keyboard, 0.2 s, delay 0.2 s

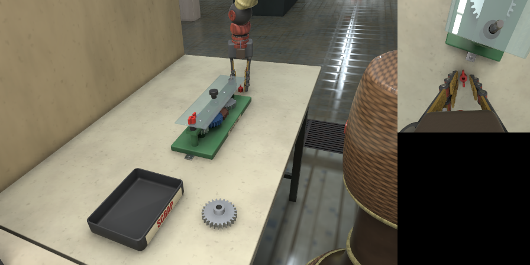R 125 545 1152, 0 100 0, -100 0 8, 31. Base. Camera 571, -4 55 83, 100 8 0

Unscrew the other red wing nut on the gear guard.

> a3 r43 s6 e1
